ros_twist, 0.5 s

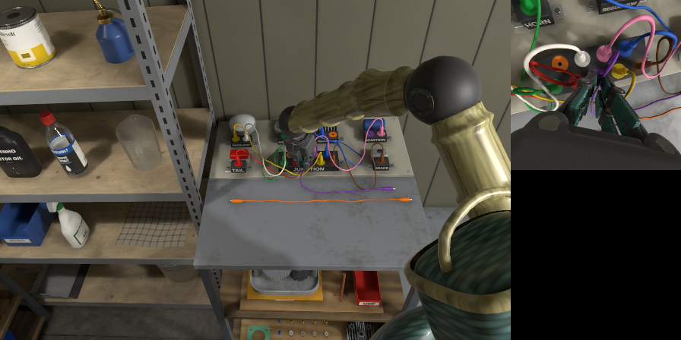R 816 43 889, 23 -20 -95, -67 -74 -1, 10. Base. Camera -71 274 1845, 68 -5 -73, -17 -98 -9

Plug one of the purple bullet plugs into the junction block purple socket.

twist: {linear: {x: -0.008, y: 0.001, z: 0.038}, angular: {x: 0.01, y: 0.01, z: 0.01}}
gripper: {position: 0.024}
cmd_vel: {linear: {x: 0.000, y: 0.000}, angular: {z: 0.000}}
